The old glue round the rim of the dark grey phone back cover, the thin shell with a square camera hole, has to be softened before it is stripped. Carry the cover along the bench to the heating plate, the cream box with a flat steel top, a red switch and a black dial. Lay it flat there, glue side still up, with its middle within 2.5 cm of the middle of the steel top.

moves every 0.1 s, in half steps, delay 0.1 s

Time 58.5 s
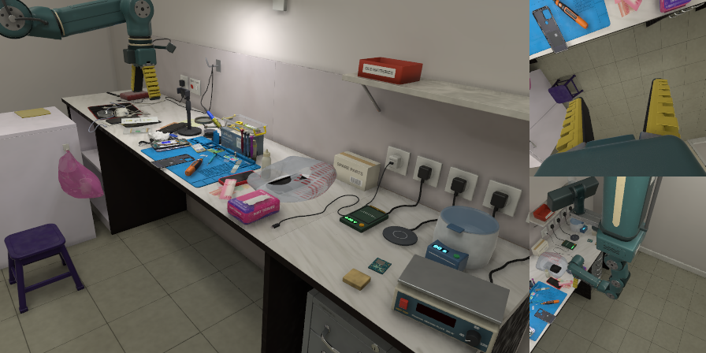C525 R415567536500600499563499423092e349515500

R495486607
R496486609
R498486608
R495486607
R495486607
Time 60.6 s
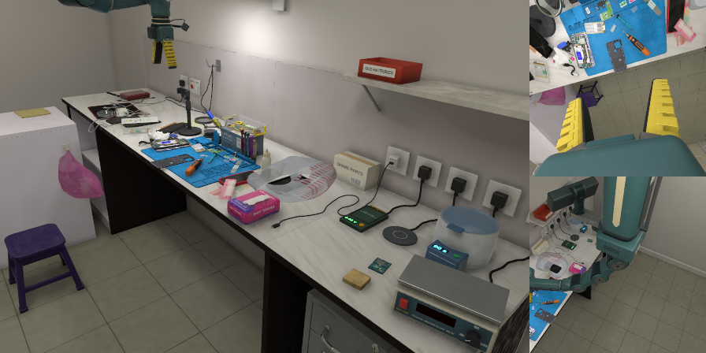C525 R412559608500600500563500423092e370499546

R501528502e500532500
R500536500e500538500
R500542500e499544498
R500550500e499546498
R500556500e500546500
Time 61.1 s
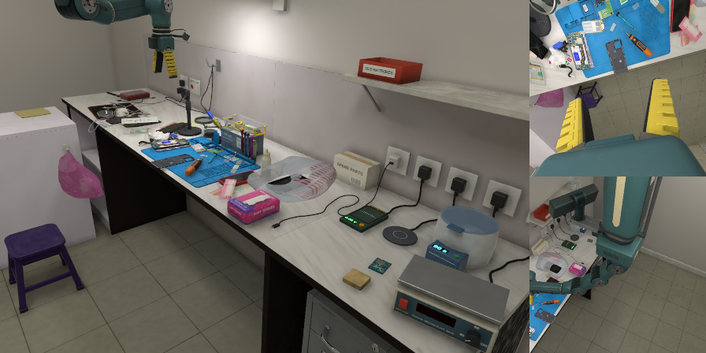C525 R412568608500600500563500423092e370508546

R500554500e500544500
R499546498e499544498
R500542500e499544498
R500544500e500544500
R500544500e500544500
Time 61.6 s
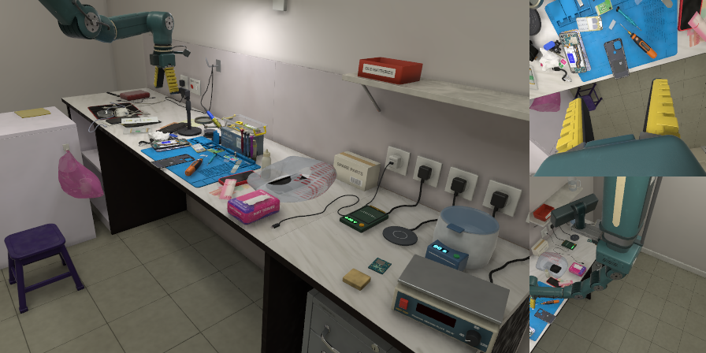C525 R412582608500600500563500423092e370521547

R500544500e500544500
R500542500e499544498
R500542500e500542500
R500540500e500542500
R500542500e500542500
